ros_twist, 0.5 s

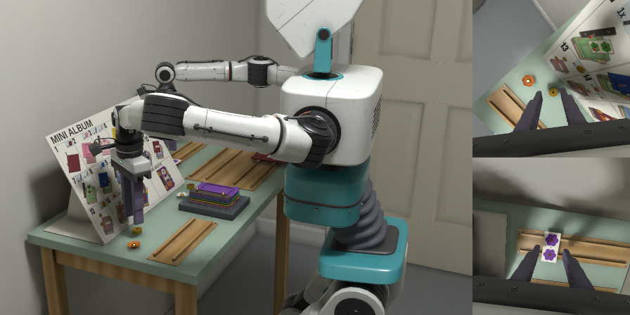R 616 -266 40, 0 -1 -100, -9 -100 1, 52. L 492 207 45, 0 0 -100, 82 -58 0, 41. Base. Camera -188 1409 728, 30 -88 -36, -95 -32 0

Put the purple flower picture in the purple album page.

right_twist: {linear: {x: 0.003, y: 0.002, z: -0.046}, angular: {x: 0.00, y: 0.00, z: 0.00}}
right_gripper: {position: 0.052}
left_twist: {linear: {x: 0.000, y: 0.000, z: 0.000}, angular: {x: 0.00, y: 0.00, z: 0.00}}
left_gripper: {position: 0.041}
cmd_vel: {linear: {x: 0.000, y: 0.000}, angular: {z: 0.000}}
